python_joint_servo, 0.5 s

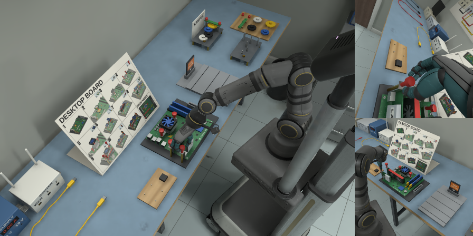R joints -12 5 38 118 26 27 -47, 294 353 122, 0 -2 -100, 26 97 -2, 25, tips 13 21 104, 20 58 105, 5 58 105. Torso joints 522. Base. Camera -177 807 1157, 45 -41 -79, -67 -74 0
arm.servo_j([-0.212, 0.095, 0.661, 2.067, 0.459, 0.468, -0.813])
arm.gripper.move(0.025)
arm.move_thumb(0.013, 0.021, 0.104)
arm.move_index(0.020, 0.058, 0.105)
arm.move_middle(0.005, 0.058, 0.105)
torso.move(0.522)
base.move(0.000, 0.000, 0.000)

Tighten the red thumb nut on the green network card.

arm.servo_j([-0.208, 0.588, 0.736, 1.518, 0.274, 1.237, -1.750])
arm.gripper.move(0.024)
arm.move_thumb(0.012, 0.020, 0.104)
